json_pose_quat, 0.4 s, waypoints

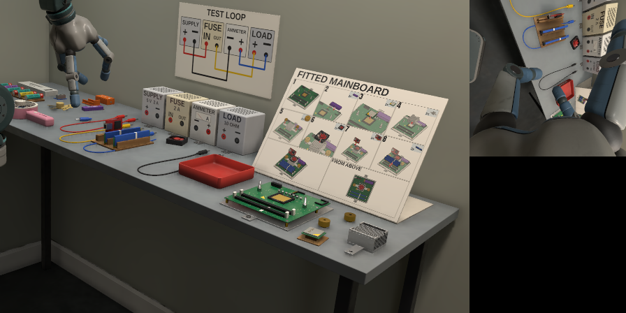R 447 131 220, 41 33 -85, 88 -39 27, 35, tips 0 -27 158, 125 0 137, 0 27 157, -125 0 137. Base. Camera 456 -1288 469, 24 93 -29, 97 -22 9
{"arm": {"position": [0.447, 0.131, 0.220], "rotation": [0.019, -0.788, -0.551, -0.273], "gripper": 0.035, "thumb": [0.000, -0.027, 0.158], "index": [0.125, 0.000, 0.137], "middle": [0.000, 0.027, 0.157], "ring": [-0.125, 0.000, 0.137]}, "base": [0.000, 0.000, 0.000]}

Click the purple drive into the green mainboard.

{"arm": {"position": [0.447, 0.132, 0.220], "index": [0.124, 0.000, 0.138], "ring": [-0.124, 0.000, 0.138]}, "base": [0.066, 0.008, 0.246]}
